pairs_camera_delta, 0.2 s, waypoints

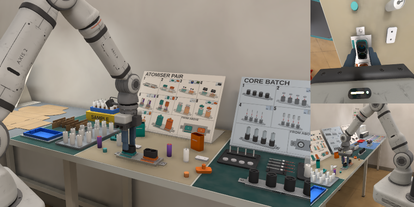R -95 149 1006, 0 98 21, 47 -18 86, 34. Base. Camera 1208, 0 -98 -21

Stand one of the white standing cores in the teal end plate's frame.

position x=-5 y=-31 z=+3 rotation rx=+0.0 ry=+6.3 rz=+1.4
